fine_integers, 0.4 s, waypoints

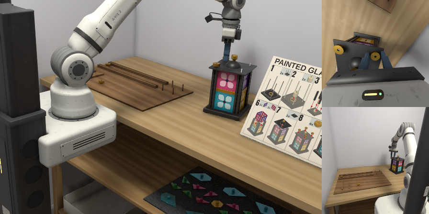R 660 -191 203, 0 0 -100, 88 48 0, 33. Base. Camera -669 -1005 626, 70 60 -39, 67 -74 6
65952,-19067,20307,-15963,-27024,-53,3283,0,0,0

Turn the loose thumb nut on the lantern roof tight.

65974,-19048,20324,-12697,-28712,-20,0,-1,3,-2
